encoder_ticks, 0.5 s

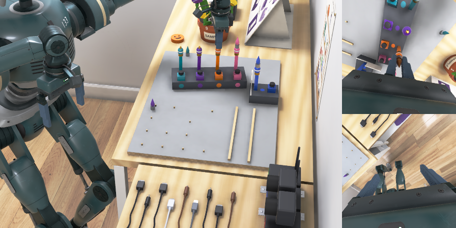R joints 128 50 -101 114 -60 97 -116, 368 -195 1089, 0 0 -100, 0 -100 0, 110. L joints 38 88 -29 91 -91 100 -137, 370 549 954, -1 0 -100, -66 75 1, 15. Torso joints 343. Base. Camera 1330 -985 1967, -49 64 -59, 80 60 -1
3507,2613,901,3343,1364,3155,726,110,2481,3054,1718,3084,1012,3182,489,15,343,0,0,2048

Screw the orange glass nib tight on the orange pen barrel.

3507,2613,901,3344,1364,3155,726,110,2479,3053,1721,3082,1013,3183,233,9,343,0,0,2048
